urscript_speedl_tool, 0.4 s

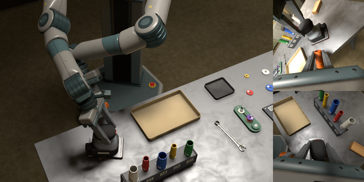R -78 1126 766, 39 91 -9, -24 0 -97, 65. L -124 1171 907, 43 70 -57, -85 52 1, 30. Camera 1240, 2 75 66, 100 -2 0

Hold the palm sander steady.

speedl(in_tool([-0.001, 0.000, 0.000, 0.00, 0.00, 0.00]), a=5) # right
rq_move(145) # right
speedl(in_tool([0.154, 0.096, 0.032, -0.15, 0.45, 1.03]), a=5) # left
rq_move(252) # left
